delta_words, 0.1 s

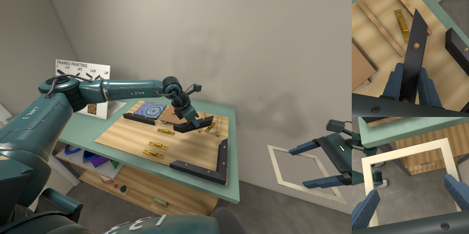R 394 364 209, -47 87 16, 33 0 94, 105. L 86 361 419, 48 86 15, 33 -2 -94, 24. Base. Camera 462, 0 62 78, 100 0 0

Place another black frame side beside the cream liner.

R right 0 open 3 L right 37 down 4 near 10 cw 18 close 8
